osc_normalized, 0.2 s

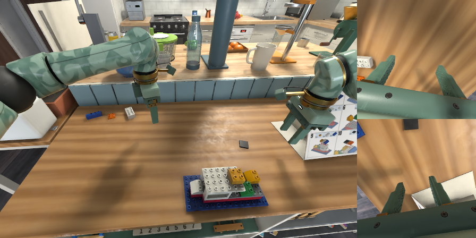R 581 -286 91, 0 1 -100, 100 8 0, 48. L 580 174 118, 0 0 -100, -86 -51 1, 81. Base. Head 10 42. Camera 215 15 434, 73 13 -67, 17 -98 0

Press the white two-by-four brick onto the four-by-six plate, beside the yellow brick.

[0.000, 0.000, 0.000, 0.000, 0.000, 0.000, 0.12, 0.176, 0.274, -0.048, 0.009, -0.004, 0.082, -0.48, 0.000, 0.000, 0.000, 0.000, 0.000]
